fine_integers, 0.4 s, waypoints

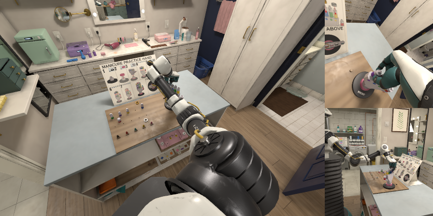R 471 -609 184, -1 -2 -100, 13 -99 2, 5, tips 16 33 124, 16 59 125, 7 46 62, -10 43 55, -22 42 51. Base. Head -48 46. Camera 56 -66 677, 45 -51 -73, -74 -67 1
47082,-60859,18351,31137,1961,-163,488,1577,3255,12389,1562,5926,12549,667,4560,6201,-1021,4286,5543,-2209,4196,5053,0,0,0,-8358,7992

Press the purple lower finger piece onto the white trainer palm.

47044,-60840,17645,31018,2034,-228,0,1747,4556,11987,1770,4639,12125,663,4561,6191,-1032,4304,5503,-2170,4197,5061,6,13,1,-8331,7992
